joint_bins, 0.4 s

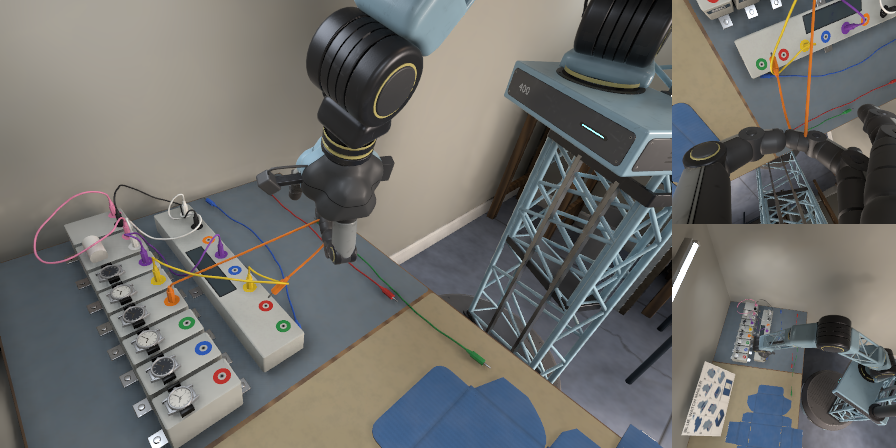R joints -38 42 -15 105 -6 42 117, 640 222 238, -1 -27 -96, 8 -96 27, 0, tips 0 -10 157, 30 95 176, 0 8 162, -30 94 177. Torso joints 695. Base. Camera 757 661 612, -22 -76 -61, -97 21 9

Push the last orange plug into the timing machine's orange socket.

143 124 129 140 136 126 118 0 128 128 128 128 128 128 128 128 128 128 128 128 128 128 128 128
